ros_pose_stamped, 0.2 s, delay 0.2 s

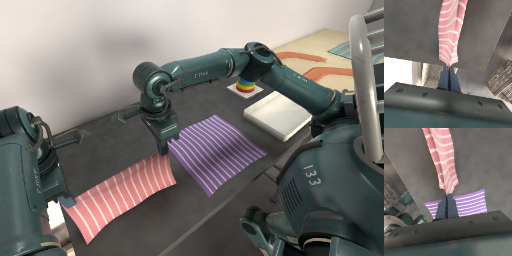R 454 93 129, 0 0 -100, 92 -40 0, 3. L 539 316 128, -1 -1 -100, -92 39 1, 3. Base. Camera 195 358 540, 39 -63 -68, -85 -53 0
right_pose: {position: {x: 0.4543, y: 0.0934, z: 0.1294}, orientation: {x: 0.836, y: 0.548, z: -0.001, w: 0.001}}
right_gripper: {position: 0.0027}
left_pose: {position: {x: 0.5392, y: 0.3162, z: 0.1277}, orientation: {x: 0.551, y: -0.835, z: 0.001, w: 0.007}}
left_gripper: {position: 0.0026}
base: {forward: 0.0000, left: 0.0000, turn_left: 0.000}

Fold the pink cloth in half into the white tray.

right_pose: {position: {x: 0.4535, y: 0.0936, z: 0.1892}, orientation: {x: 0.836, y: 0.548, z: -0.003, w: -0.003}}
right_gripper: {position: 0.0055}
left_pose: {position: {x: 0.5392, y: 0.3161, z: 0.1860}, orientation: {x: 0.551, y: -0.835, z: 0.001, w: 0.007}}
left_gripper: {position: 0.0052}
base: {forward: -0.0002, left: 0.0000, turn_left: 0.000}
